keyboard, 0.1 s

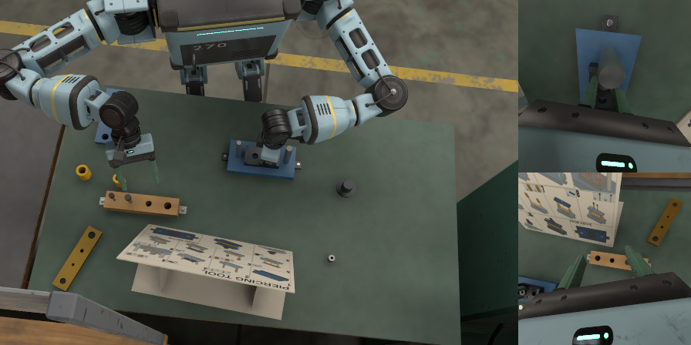R -235 1280 437, 14 81 -56, -97 0 -24, 71. L 112 1433 578, 0 100 0, -23 0 -97, 24. Base. Camera 2349, 5 94 34, 100 -5 0

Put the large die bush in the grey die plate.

L> z16
